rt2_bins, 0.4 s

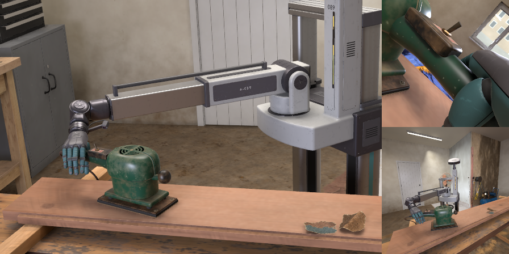R 910 60 881, 16 38 -91, 44 80 41, 93, tips 12 -18 119, 22 103 119, 4 105 123, -13 105 119, -29 101 99. Camera 1448 1832 1648, -44 -83 -34, -87 49 -7

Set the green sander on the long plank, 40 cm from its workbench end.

0 123 116 171 128 128 116 0 130 134 130 128 128 128 128 128 128 128 128 128 128 128 128
